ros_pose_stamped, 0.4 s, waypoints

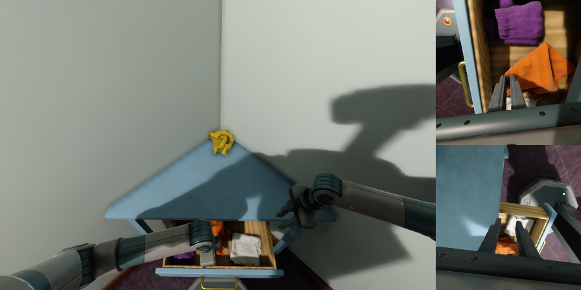R 383 -243 872, 0 24 -97, -100 2 0, 34. L 301 23 743, 1 -11 -99, 99 14 0, 9. Base. Head 0 49. Camera 132 -2 1596, 66 0 -75, 0 -100 0
right_pose: {position: {x: 0.3829, y: -0.2426, z: 0.8722}, orientation: {x: -0.696, y: 0.708, z: 0.086, w: 0.086}}
right_gripper: {position: 0.0341}
left_pose: {position: {x: 0.3011, y: 0.0231, z: 0.7432}, orientation: {x: 0.656, y: 0.753, z: -0.036, w: 0.039}}
left_gripper: {position: 0.0089}
base: {forward: 0.0000, left: 0.0000, turn_left: 0.000}
head: {pan: 0.000, tilt: 0.848}

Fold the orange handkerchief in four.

right_pose: {position: {x: 0.3829, y: -0.2428, z: 0.8721}, orientation: {x: -0.696, y: 0.708, z: 0.086, w: 0.086}}
left_pose: {position: {x: 0.3307, y: 0.0193, z: 0.8109}, orientation: {x: 0.674, y: 0.735, z: -0.045, w: 0.050}}
left_gripper: {position: 0.0054}
base: {forward: 0.0000, left: -0.0001, turn_left: 0.000}
